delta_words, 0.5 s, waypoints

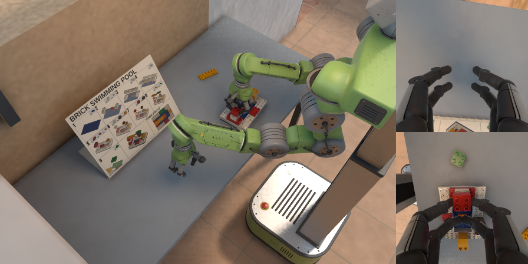R 173 1157 917, 1 100 0, -82 0 57, 26, tips 19 -21 146, 18 21 147, -18 6 142, -18 -6 142. L -47 1180 652, 0 100 0, -57 0 -82, 39, tips 19 27 147, 18 -28 146, -18 -27 146, -18 27 146. Base. Camera 1249, 0 82 57, 100 0 0

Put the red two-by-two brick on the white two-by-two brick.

R down 5 close 16t500537480i500450467m500468476r500532476 L right 0 tipaway 0 open 1t500500499i500499500m500500500r500500500 B500501500
